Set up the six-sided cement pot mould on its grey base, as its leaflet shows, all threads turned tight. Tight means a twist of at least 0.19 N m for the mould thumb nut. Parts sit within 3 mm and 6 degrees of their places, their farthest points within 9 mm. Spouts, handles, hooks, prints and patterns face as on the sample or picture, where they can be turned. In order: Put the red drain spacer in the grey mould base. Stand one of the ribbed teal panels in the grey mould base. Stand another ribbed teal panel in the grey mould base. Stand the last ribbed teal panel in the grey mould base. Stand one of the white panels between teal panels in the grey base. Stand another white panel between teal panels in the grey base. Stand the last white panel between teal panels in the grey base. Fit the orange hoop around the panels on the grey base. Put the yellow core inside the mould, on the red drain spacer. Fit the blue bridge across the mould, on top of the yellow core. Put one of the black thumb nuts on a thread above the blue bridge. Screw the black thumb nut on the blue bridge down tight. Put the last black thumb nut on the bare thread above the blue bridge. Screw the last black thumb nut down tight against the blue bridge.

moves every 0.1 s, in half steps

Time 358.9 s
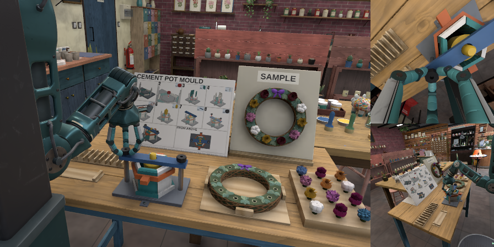C522 R456600437500600500519500402022t500481652i516510652m483510652e430567365

R500498498500516502500
R498498498500516500500
R498498498500516500500i466481474m534481473
R498498498500524500500
R500498500500534500500
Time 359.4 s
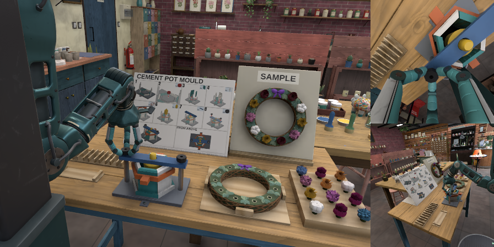C522 R456600436500600500504500400022t500479652i516509652m484509651e429566364

R500498500500538500500i467481475m532482475
R500498502500536500500
R500500500500492500500
hold
hold
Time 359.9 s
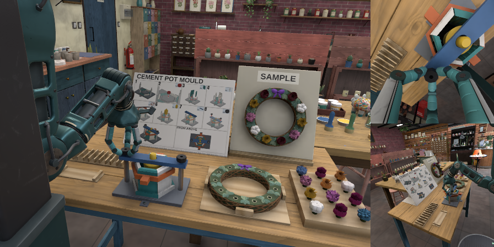C522 R456600436500600501499501400022t500479652i516509652m484509651e429566363

hold
Ri468480475m531481475
Ri468480475m531481475
R500500500500504500500i468480476m531481476
R500500500500506500500i468480476m531481476
R500500500500508500500i468480476m531481476
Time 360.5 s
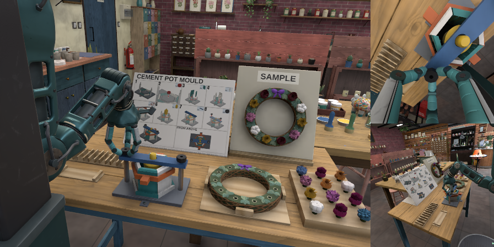C522 R456600436500600501496501400022t500479652i516509652m484509651e429566362

R500500500498510500500i469479475m530481475
R500500500498510500500i469479476m530480475
R500500500500510500500t500531482i469479476m530480476
R500500500500510500500i469479476m530480476
Ri469479476m530480476
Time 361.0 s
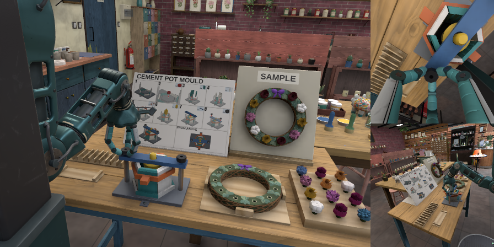C522 R456600436500600501489501401022t500479652i516509652m484509651e429566362

R500500502498506500500i469479476m530480476
Ri469479476m530480476
Ri469478476m530480476
Ri469478476m530480476
Rt500521489i479485486m521486486
Rt500505498i495496498m505496498
R500498500t500499500i501500500m499500500
Rt500499500
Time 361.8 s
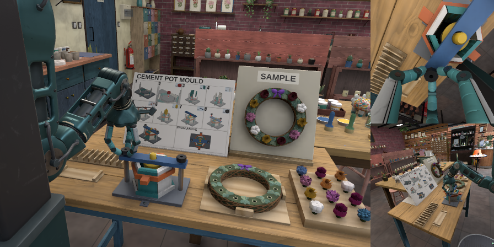C522 R455600436500600500488500401026t500477653i517510653m482510652e429566362

Rt500499500i501501500m499501500
Rt500498499i501501499m498501499
Rt500495500i506503500m495503500
Ri506504500m494503500
Rt500498500i505503500m496502501
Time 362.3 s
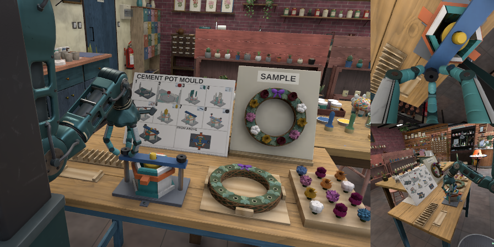C522 R456600436500600500487500401037t500472653i523513652m477513652e429566362

Ri502501500
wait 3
R500498500
R500496500
R500490500
R500476500
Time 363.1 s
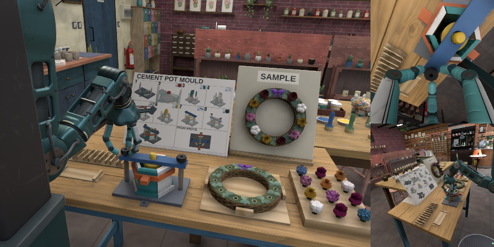C522 R455598436500600500487500401039t500472652i524514652m476514652e429566362

R502452500
R502434500
R500428500
R500436502
R500454502
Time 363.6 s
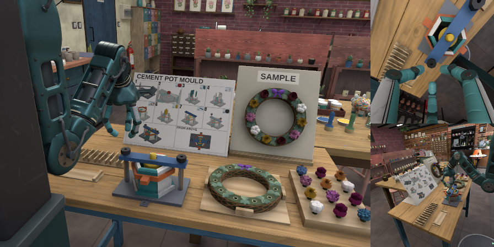C522 R456582436500600500487500401038t500472652i524514652m476514652e433567371

R500472500
hold
hold
hold
hold
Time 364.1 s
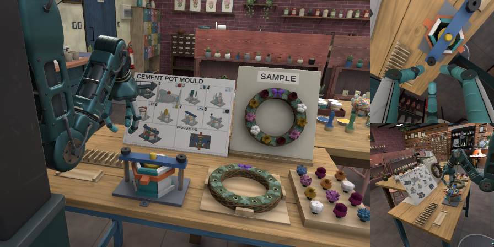C522 R456580436500600500487500401038t500472652i524514652m476514652e434567374

hold
hold
hold
hold
hold
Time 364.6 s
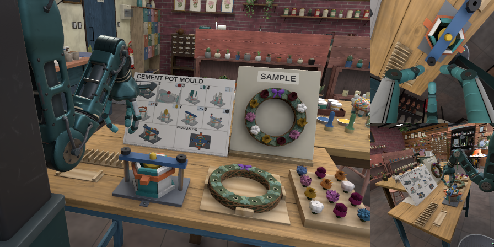C522 R456580436500600500487500401038t500472652i524514652m476514652e434567374

done
